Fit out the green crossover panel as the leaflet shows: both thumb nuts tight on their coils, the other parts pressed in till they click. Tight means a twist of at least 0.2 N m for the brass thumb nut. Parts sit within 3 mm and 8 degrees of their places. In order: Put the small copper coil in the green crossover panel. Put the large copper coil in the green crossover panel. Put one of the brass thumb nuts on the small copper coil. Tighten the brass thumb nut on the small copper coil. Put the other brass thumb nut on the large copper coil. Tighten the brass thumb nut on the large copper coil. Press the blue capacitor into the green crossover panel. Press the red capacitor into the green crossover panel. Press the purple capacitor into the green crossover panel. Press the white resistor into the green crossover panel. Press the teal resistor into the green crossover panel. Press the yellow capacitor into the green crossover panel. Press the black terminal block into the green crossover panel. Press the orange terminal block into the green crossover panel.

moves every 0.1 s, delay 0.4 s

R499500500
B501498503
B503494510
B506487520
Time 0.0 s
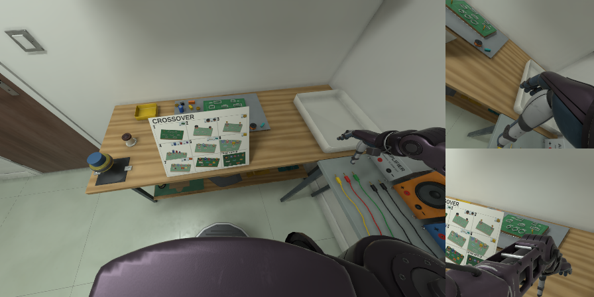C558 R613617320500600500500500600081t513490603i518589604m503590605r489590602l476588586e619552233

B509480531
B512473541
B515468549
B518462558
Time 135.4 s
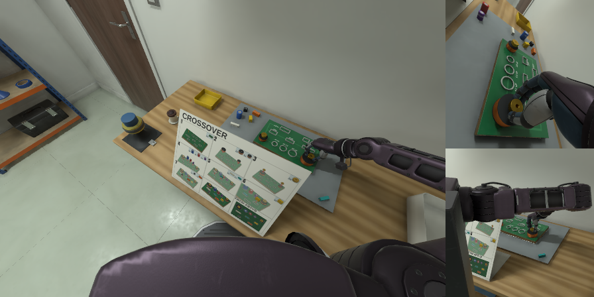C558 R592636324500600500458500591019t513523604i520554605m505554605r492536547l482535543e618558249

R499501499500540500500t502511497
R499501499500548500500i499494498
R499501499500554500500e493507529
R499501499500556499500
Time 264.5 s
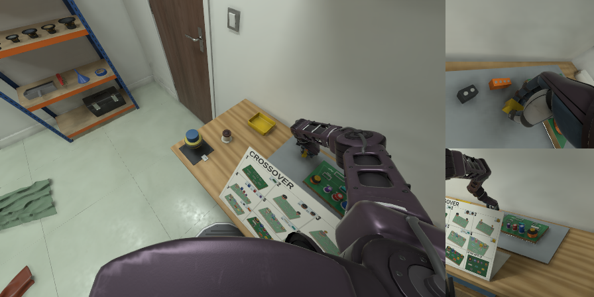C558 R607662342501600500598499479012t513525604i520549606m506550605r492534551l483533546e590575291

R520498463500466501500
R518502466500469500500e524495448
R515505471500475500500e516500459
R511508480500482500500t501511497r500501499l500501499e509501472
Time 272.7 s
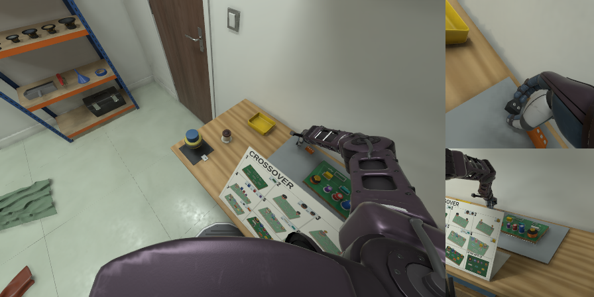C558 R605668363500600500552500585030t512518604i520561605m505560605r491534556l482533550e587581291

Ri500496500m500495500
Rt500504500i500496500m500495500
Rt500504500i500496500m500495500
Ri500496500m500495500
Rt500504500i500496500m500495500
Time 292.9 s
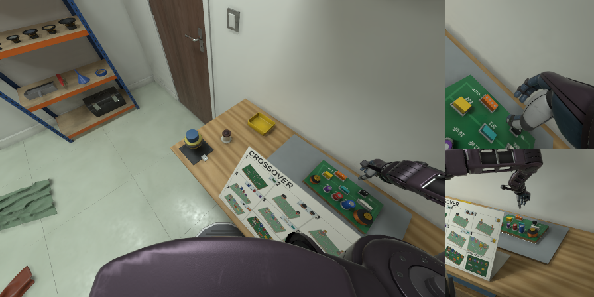C558 R639636302500600500564500577031t512518604i520561605m505561605r491534555l482533549e618551227

hold
hold
hold
hold
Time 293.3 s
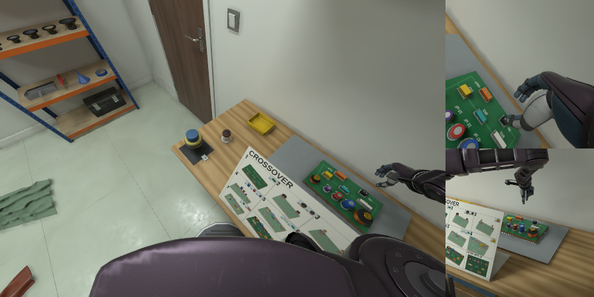C558 R639627295500600500554500584031t512518604i520561605m505561605r491534555l482533550e617546219

hold
hold
hold
hold
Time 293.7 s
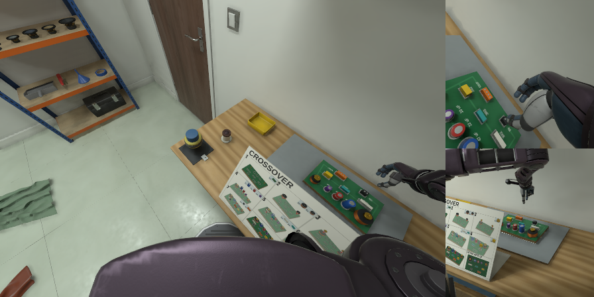C558 R639627295500600500554500584031t512518604i520561605m505561605r491534555l482533550e616546219

hold
hold
hold
hold
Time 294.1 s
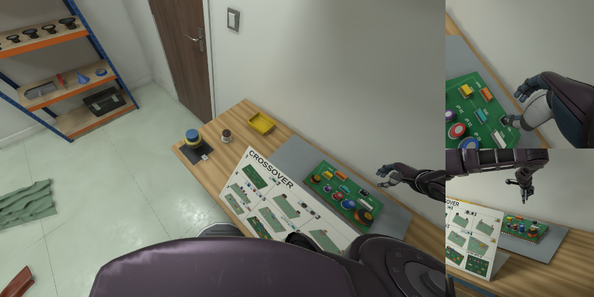C558 R639627295500600500554500584031t512518604i520561605m505561605r491534555l482533550e617546219

hold
hold
hold
hold
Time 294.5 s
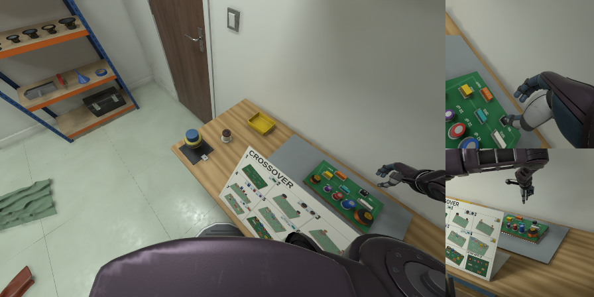C558 R639627295500600500554500584031t512518604i520561605m505561605r491534555l482533550e617546219

done
